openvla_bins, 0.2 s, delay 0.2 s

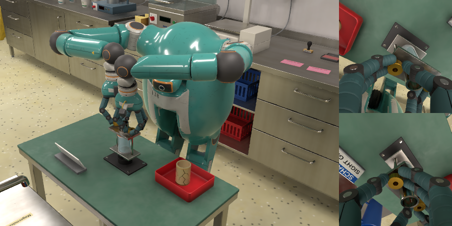R -186 23 1263, -1 94 35, 97 -7 21, 17, tips 0 -19 145, 12 12 145, -12 19 147. L -129 56 1203, 0 83 56, -98 -12 18, 14, tips 0 18 144, 12 -7 143, -12 -19 146. Base. Camera 763, 3 -89 -46

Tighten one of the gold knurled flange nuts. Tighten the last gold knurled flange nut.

126 129 126 130 49 86 48 128 128 128 128 130 128 128 128 128 130 127 129 131 50 87 37 128 128 128 128 128 128 128 129 128 128 128 128
